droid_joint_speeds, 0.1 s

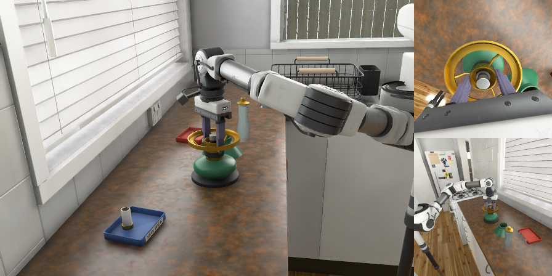R joints -52 108 80 98 70 97 87, 735 -2 114, 0 0 -100, 69 -73 0, 54. Torso joints 580. Base. Camera 574 1005 513, 16 -92 -36, -99 -16 -4

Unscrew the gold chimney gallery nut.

[-0.03, 0.20, 0.15, -0.01, -0.17, -0.17, -1.85, 0.62, 0.000, 0.000, 0.000, 0.00]
